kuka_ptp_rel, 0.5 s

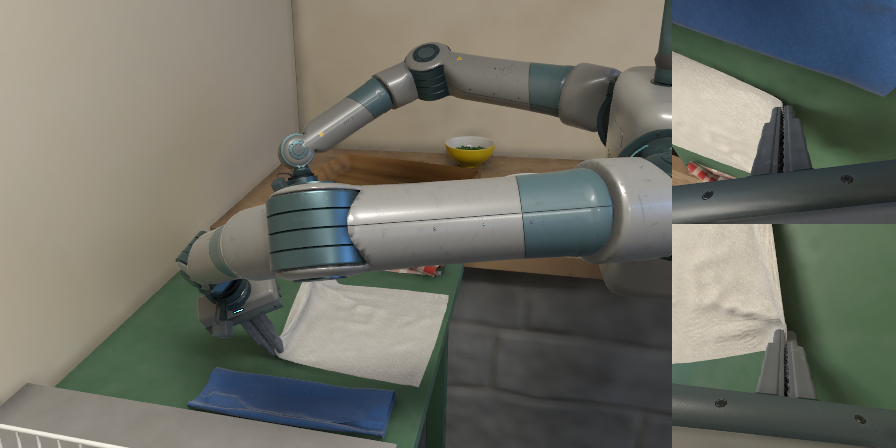R joints 97 27 -122 73 -50 67 -39, 660 -158 33, -25 29 -92, 89 -31 -34, 2. L joints 95 30 -121 78 -44 54 139, 657 121 28, -17 -48 -86, 89 31 -34, 2. Torso joints 747. Base. Camera 241 1066 694, 27 -88 -39, -96 -28 -4

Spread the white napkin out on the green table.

R: PTP_REL {A1 -1.49, A2 -2.21, A3 0.81, A4 -5.94, A5 0.47, A6 1.94, A7 -1.17}
R: GRIP(0.2)
L: PTP_REL {A1 -0.88, A2 -1.91, A3 0.29, A4 -4.56, A5 0.30, A6 1.09, A7 -0.49}
L: GRIP(0.0)
